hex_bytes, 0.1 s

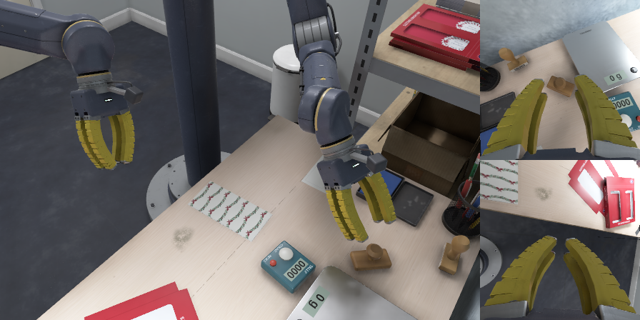R -252 575 551, 14 85 -51, -58 -34 -74, 15. L 248 622 429, 39 71 -59, -83 0 -56, 53. Camera 1434, 0 71 70, 100 0 0

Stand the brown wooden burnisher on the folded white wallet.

800800800800800800DF77F87F78F2800800800874
